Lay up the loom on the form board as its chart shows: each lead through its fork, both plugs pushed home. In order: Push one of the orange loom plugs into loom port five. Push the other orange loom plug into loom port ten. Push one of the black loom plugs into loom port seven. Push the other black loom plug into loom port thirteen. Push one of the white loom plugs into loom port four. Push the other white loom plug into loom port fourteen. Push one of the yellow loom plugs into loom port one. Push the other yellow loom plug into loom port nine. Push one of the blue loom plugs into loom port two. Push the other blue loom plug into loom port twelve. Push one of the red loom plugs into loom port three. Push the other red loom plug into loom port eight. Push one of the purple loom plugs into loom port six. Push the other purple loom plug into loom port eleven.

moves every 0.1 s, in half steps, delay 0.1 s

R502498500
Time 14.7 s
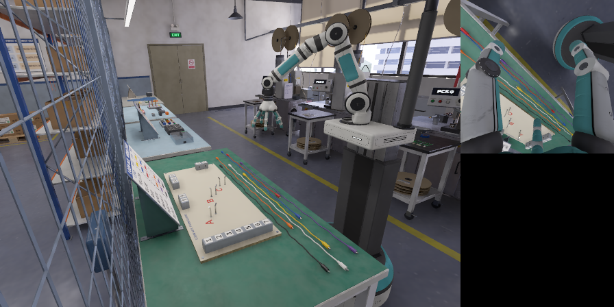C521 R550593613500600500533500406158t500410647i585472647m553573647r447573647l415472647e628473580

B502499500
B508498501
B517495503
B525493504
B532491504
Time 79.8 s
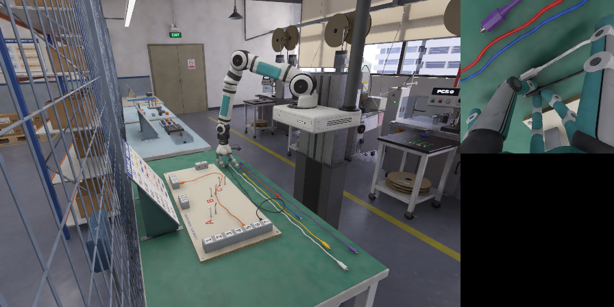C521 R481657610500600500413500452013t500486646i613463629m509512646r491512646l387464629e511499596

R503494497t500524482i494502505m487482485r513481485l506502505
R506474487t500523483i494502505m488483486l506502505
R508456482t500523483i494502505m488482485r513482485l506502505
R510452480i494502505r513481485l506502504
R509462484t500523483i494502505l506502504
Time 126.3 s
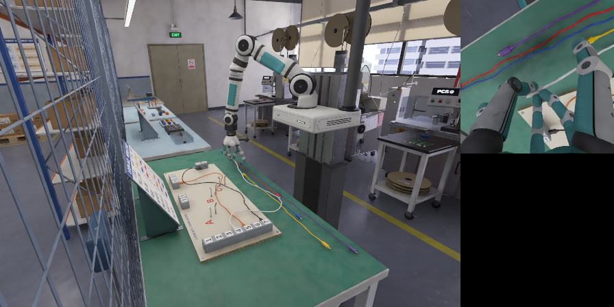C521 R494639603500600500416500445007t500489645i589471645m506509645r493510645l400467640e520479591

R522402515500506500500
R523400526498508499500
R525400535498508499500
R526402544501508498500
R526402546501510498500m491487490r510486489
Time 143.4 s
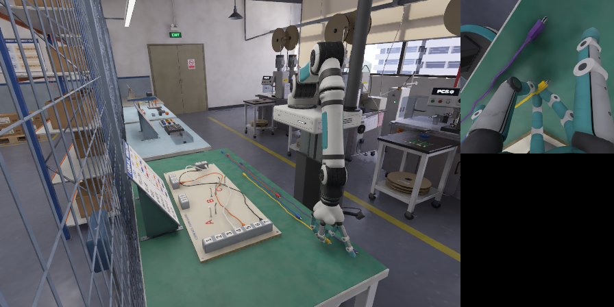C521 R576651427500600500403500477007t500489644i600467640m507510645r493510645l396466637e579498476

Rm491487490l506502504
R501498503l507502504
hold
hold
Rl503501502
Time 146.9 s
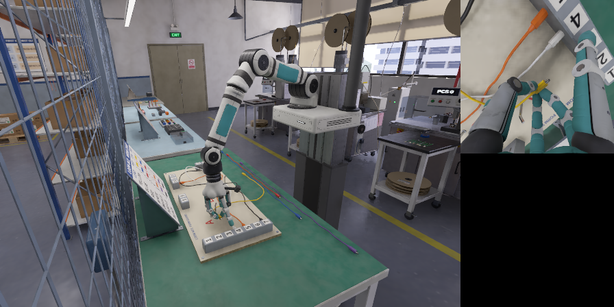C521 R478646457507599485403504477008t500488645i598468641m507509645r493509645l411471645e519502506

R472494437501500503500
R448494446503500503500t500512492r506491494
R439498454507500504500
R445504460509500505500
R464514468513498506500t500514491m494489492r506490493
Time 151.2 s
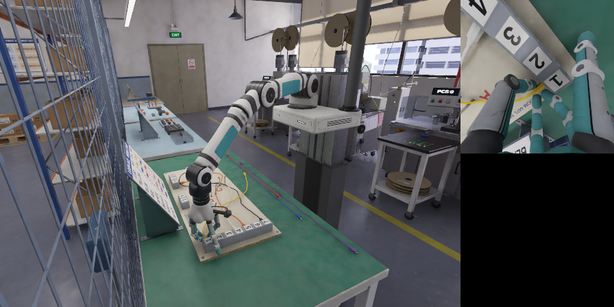C521 R465650432500600500403500474017t500483645i597468642m509513645r490513645l409471645e524531494

Rt500499501i511497492m502501501r499502501l487495492
Rt500499501i509497493l488496491
Rt500499501i511496491m501501501l490497492
Rl492498493
Ri506498495
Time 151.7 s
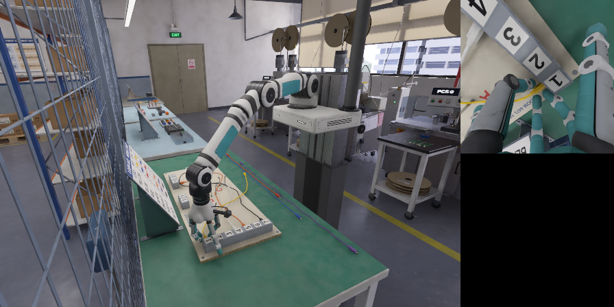C521 R466650432500600500403500474020t500482646i607465635m510515646r489515646l393465634e524531494

R504498501
Rl498499499
Ri501500499
hold
hold
R501468504i502499498
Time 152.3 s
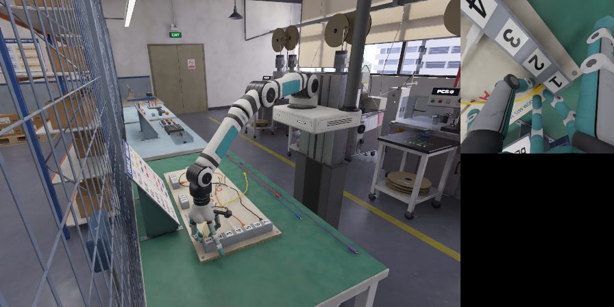C521 R466651432500600500403500474021t500481647i611464631m511515647r489515646l387463629e524531494

R501438509
R509428532500498500500
R520442563500496500500i501500499
R526464586500494500500
R529488601
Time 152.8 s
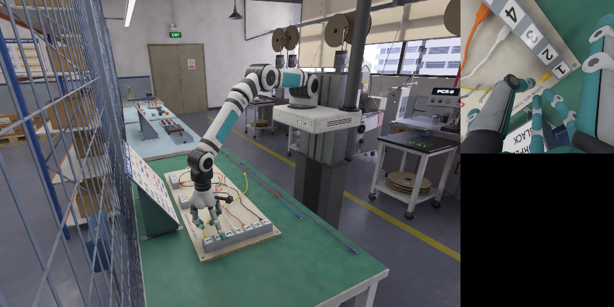C521 R468638439500600500404500472021t500481647i613463629m511515647r489515646l387463629e524512497

R532500606501494498500
R532500606501494498500i502499498
R534498607502494501500
R534498607502494501500
R532500606500494500500i501500499
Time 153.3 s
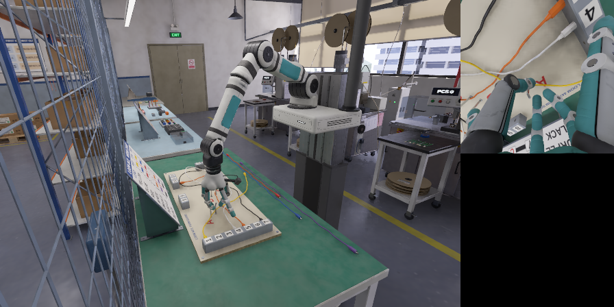C521 R476637467500600500406500467021t500481647i612463630m511515647r489515646l387463629e523493507

R532500606501494498500
R532500606503494499500
R532500606502496501500
R534500607500496500500
R532500606500494500500
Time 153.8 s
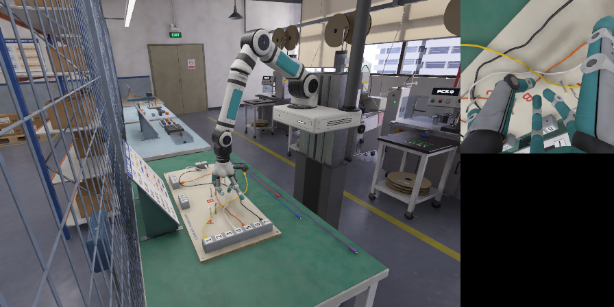C521 R485637495500600500408500462021t500481647i611464631m511515647r489515646l387463629e522482519

R532500606500494500500
R532500606501494498500
R532500606503494499500
R534500607502494501500
R534500607500494500500
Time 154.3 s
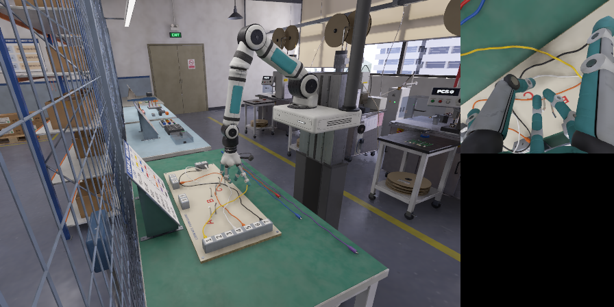C521 R493638524501600500410500457021t500481647i611464631m511515647r489515646l387463629e518477534

R532500606500494500500
R532500606502494501500
R532502604502494501500
R532502604500494500500
R530504604500496500500
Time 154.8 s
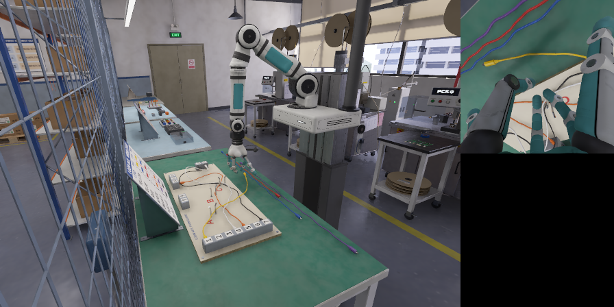C521 R502638553500600500412500452021t500481647i611464631m511515647r489515646l387463629e516475554

R528510599500496500500
R524518591500496500500
R519520573
R512518554503498499500
R506510529
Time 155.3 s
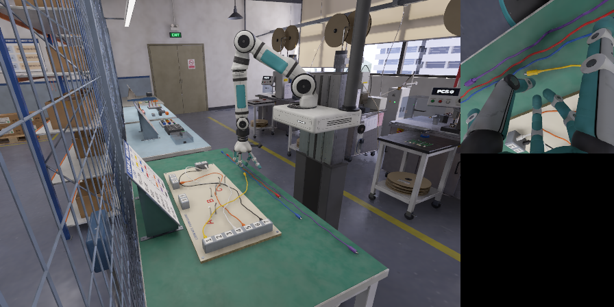C521 R510643578500600499414500449021t500481647i611464631m511515647r489515646l387463629e515478577

hold
R500498500
hold
R503498499500500500500
R503502497500502500500
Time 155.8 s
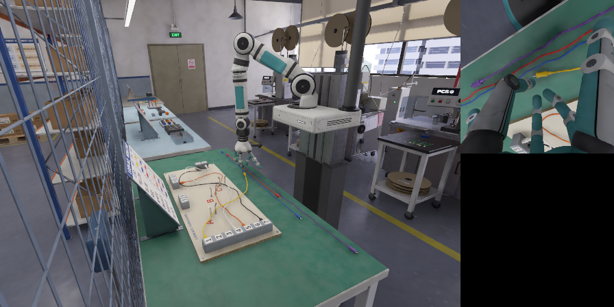C521 R510644582501600500415501448021t500481647i611464631m511515647r489515646l387463629e515480580

R505512491500514500500
R507524483499526502500
R508532480499530502500
R508536480500530500500
R502536486500522500500
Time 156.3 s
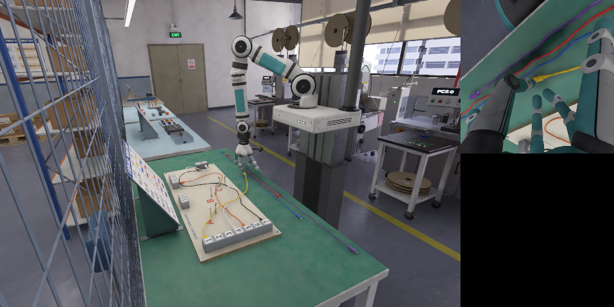C521 R511649578500600500407500462021t500481647i611464631m511515647r489515646l387463629e512484578

R498536493500512500500
R496530499
R496520499
R498508499
R500504500r501500500
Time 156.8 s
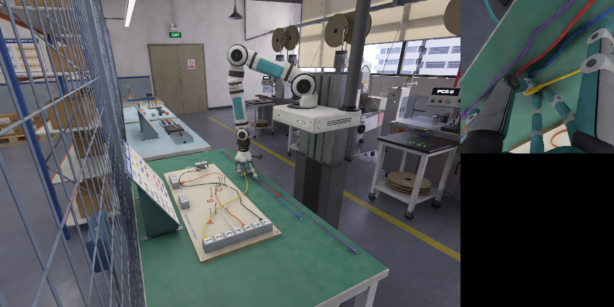C521 R511657576501600500404501473020t500482647i611464631m510515646r489515646l387463629e507493577

hold
hold
Rt500503500m498498500r502498500
Rt500505500m498496500r503497500
hold
R502504501t500501500m501500500r500500501
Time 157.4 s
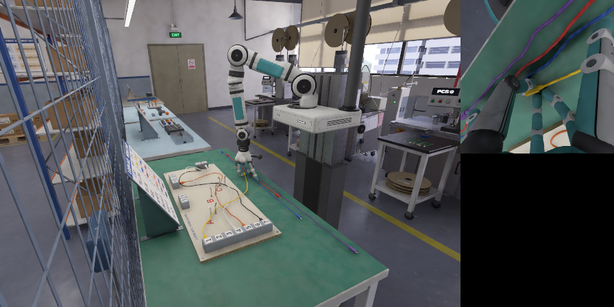C521 R511657576501600500404501473016t500484646i611464631m509513646r490513646l387463629e506493577

Rt500510494i500500499m495493495r505493495l503501502
Rt500519487i497501502m490486489r510486489l505502505
R504492495t500523483i494502505m487482486r513482486l506502505
R504470487t500523483i494502505m487482486r513481486l506502505
R504454480t500523483i496501503r512481485l506502505
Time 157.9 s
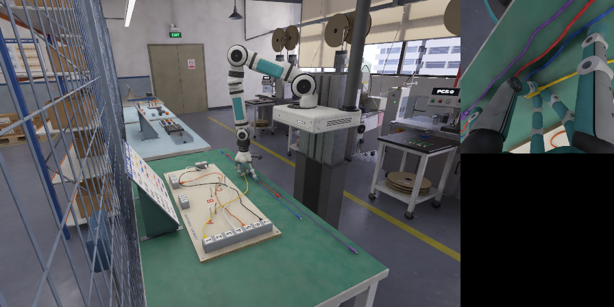C521 R511657576501600500404501473008t500489644i606466636m507510644r493511645l391465633e507493577

R504452480t500521485i497501502m489484488r511483487l506502505
R502466486t500516490m492488492r508487491l506502504
R502484494m491488491l506502504
Rl505502503
Rr509488491l506502504
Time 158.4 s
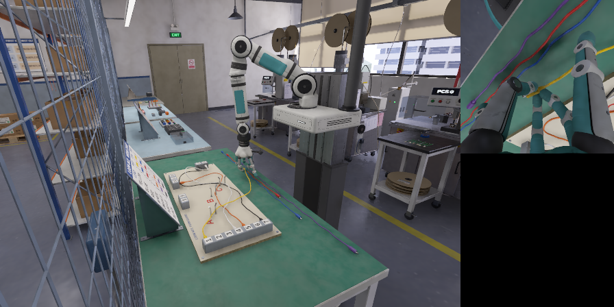C521 R511648572500600500404500473007t500489645i597469642m507509645r493510645l400468640e511484572

hold
Rt500515490i503499498m492489492r508488492l505501503
Rr508489492l502500501
R503500499
Rt500514491
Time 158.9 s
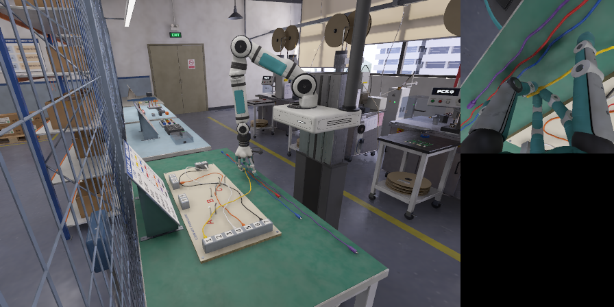C521 R511648572501600500404501473008t500489645i597468642m507510645r493510645l407470644e511484572

Rr507489492
Rl501501500
hold
R501494498
R497472489499494502500m493490492l503501501
R495450475499488502500
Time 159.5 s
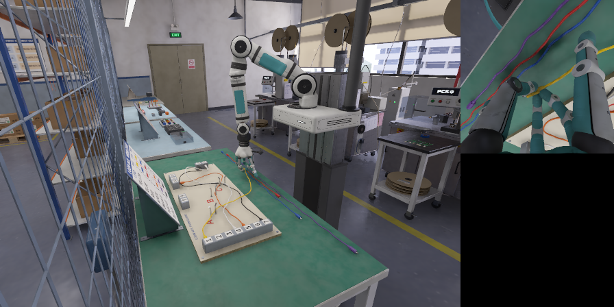C521 R511648571501600500404501473008t500488645i598468642m507510645r493510645l408470644e511483571

R490446465500478500500
R483456461500468500500
R478466462500462500500t500517489m491488491r509487490
R478474464500462500500t500515490m492489492r508488491
R477480466500464500500
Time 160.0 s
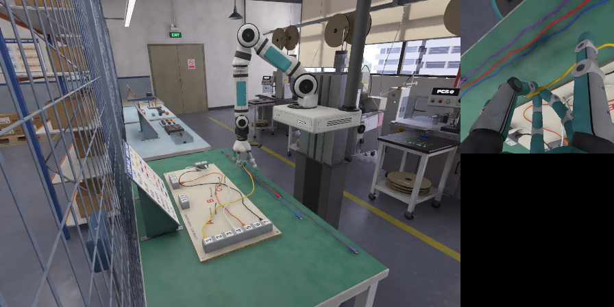C521 R507636562500600500413500451008t500489645i598468641m507510645r493510645l410471645e518472562

R479482466498464499500
R477482468498464499500
R475484467500462500500
R472486468499462502500
R468486467499464502500t500517488m491487490r509487490
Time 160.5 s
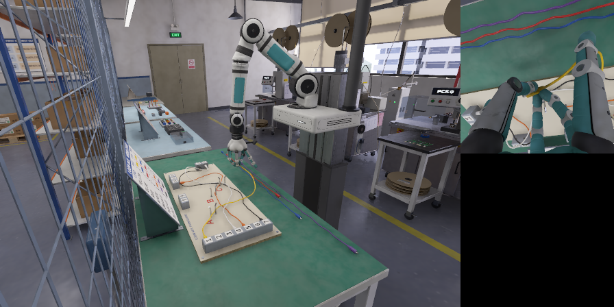C521 R500631553500600500435500424008t500489645i598468641m507510645r493510645l410471645e521469554

R466488468500464500500t500515490m492489492r508488491
R463490470498464499500
R461492471498464499500t500516489m491488491r508487490
R456494472500464500500t500515490m492489492r508488491
R453496471500464500500
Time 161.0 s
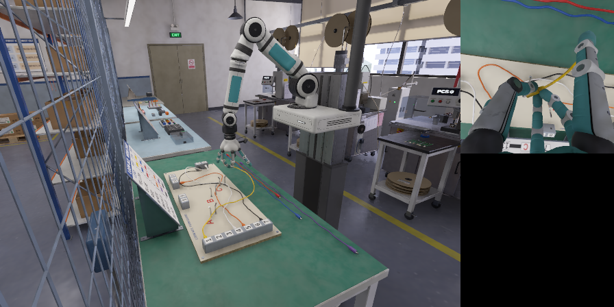C521 R490628544500600500465500406008t500489645i598468641m507510645r493510645l410471645e521469549

R451498470499464502500t500518488m490487490r509486490
R446500471499464502500t500520486m489485488r510484488
R444502472500462500500t500522484m488483486r512482486
R439504473500462500500
R437504474499464502500
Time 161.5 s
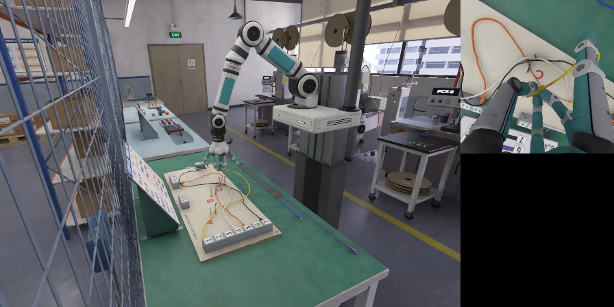C521 R476629535500600500500500400007t500489645i598468641m507509645r493510645l410471645e518474545

R437504474499464502500m488484487r511483486
R437506472500464500500
R436510470500464500500
R435516467499464502500
R438530464499468502500
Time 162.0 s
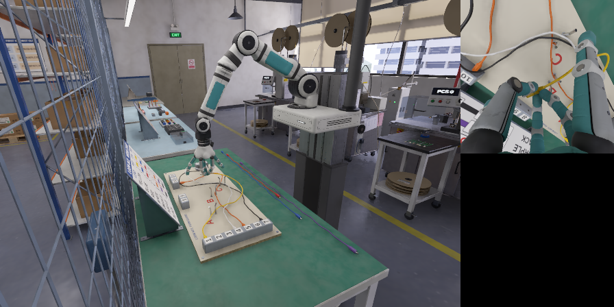C521 R458631527500600500534500406007t500489645i598468641m506509645r493510645l410471645e512483541

R445542460499472502500
R459550458499478502500
R470550455499486502500
R490542451
R505530451497502501500
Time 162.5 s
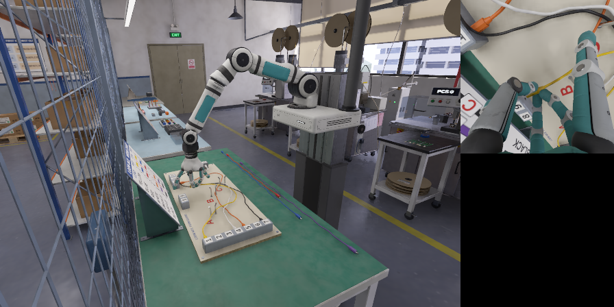C521 R444643516500600500556500417007t500489645i598468641m506509645r493510645l410471645e505500534

R507526463497506501500t500519486m490486489r510485488l501500501
R507528479500508500500t500515491m493490493r508489492
R504518493500506500500
Rt500515490m492489492r508488491
hold
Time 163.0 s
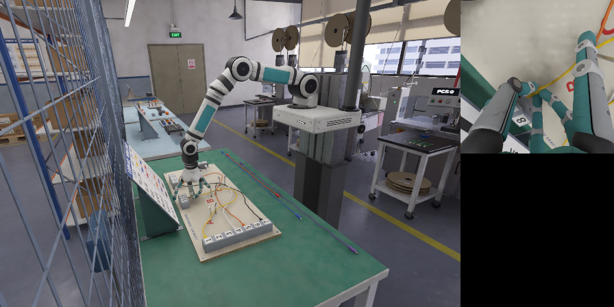C521 R445651507500600500552500415007t500489645i598468641m507509645r493510645l411471646e504507529

Rt500515490m492490492r507489492
R500498500
Rt500514491m493490493
R500498500t500516489m492488491r508487490
R496498501
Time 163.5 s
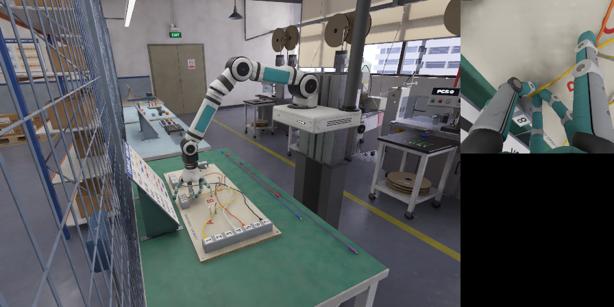C521 R445650507500600500552500415007t500489645i598468641m507510645r493510645l411471646e504507529

R490498499m491488491
R487498496
R482498492
R467494485t500516489m490486489r509486490
R465492485t500518488m487484486r510484488l500500499
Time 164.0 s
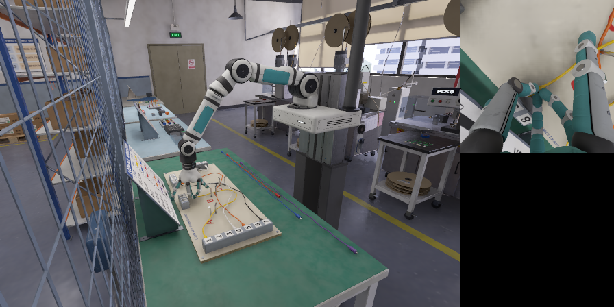C521 R443651506501600500552500415004t500491643i598468641m507509645r494509644l411471646e504510529

R478494491t500520485m485482484r510483486l499500499
R491496495r508483487
R502498501
R507498504
R507498504499498502500
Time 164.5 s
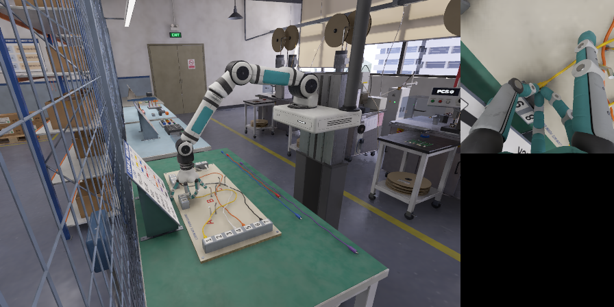C521 R441650505501600500552500414004t500492643i598468641m510508646r498509643l416472647e504511529

hold
hold
R504500501t500492499i501500500m504506500r496506500l501500500
Rt500490498
Rl501500500
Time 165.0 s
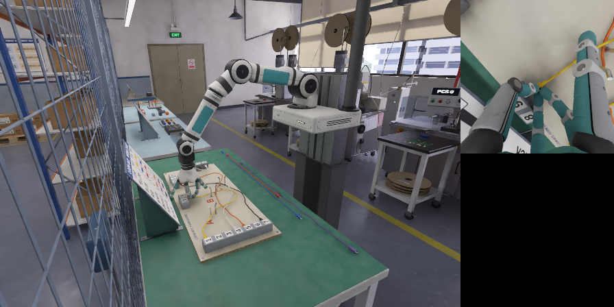C521 R441650505500600500552500415005t500491641i598468641m509508644r496509642l414472646e504510529

Rt500489501m504507500r496507501
Rt500496503m503505501r494507503
Rt500499503r491508504
Rt500502502m501502501r488509505
Rt500502501r487508505
